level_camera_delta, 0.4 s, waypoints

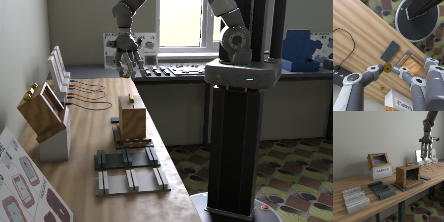R -184 368 1796, 0 100 -2, 70 -2 -72, 19, tips 0 -25 176, 30 99 175, 0 18 178, -30 99 175. Base. Camera 596, 0 29 96, 100 -2 0

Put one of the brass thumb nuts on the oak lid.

R530494357500450500485t500511496i500500500m500483493r500500500 B500500500
